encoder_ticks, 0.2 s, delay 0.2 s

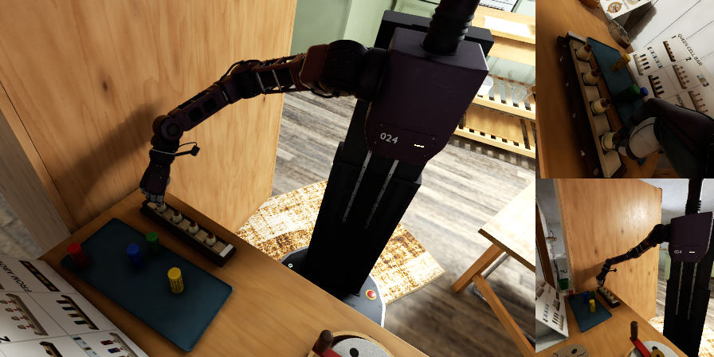R joints -46 52 40 88 89 -46 -57, 271 -542 64, 4 -17 -98, 96 28 -1, 2, tips 13 28 105, 14 47 106, 5 38 52, -9 36 47, -18 35 43. Torso joints 759. Base. Camera 742 -116 739, -70 -19 -69, -34 94 8
1524,2641,2499,3048,3056,1530,1397,2,13,28,105,14,47,106,5,38,52,-9,36,47,-18,35,43,759,0,0,2048

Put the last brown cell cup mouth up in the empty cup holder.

1525,2641,2496,3046,3055,1531,1397,3,13,26,105,14,49,106,5,37,53,-9,36,47,-18,35,43,759,0,0,2048
